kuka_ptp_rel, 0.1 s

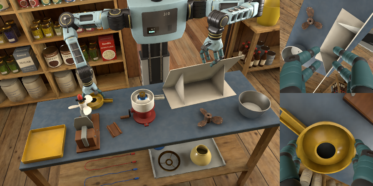R joints 81 108 -124 119 -111 51 -107, 235 -459 852, 0 0 -100, 57 -82 0, 112, tips 19 -68 130, 19 65 131, -19 66 131, -19 -67 130. L joints 103 60 -89 123 -78 97 -83, 386 199 1134, 0 0 -100, -84 -54 0, 26, tips 19 21 131, 19 -21 131, -19 -21 131, -19 21 131. Torso joints 787. Base. Camera 1227 -234 1783, -73 5 -68, 14 99 -8

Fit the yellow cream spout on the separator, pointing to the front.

R: PTP_REL {A1 0.04, A2 1.16, A3 1.03, A4 0.93, A5 0.33, A6 1.16, A7 -0.62}
R: GRIP(100.3)
L: GRIP(26.2)
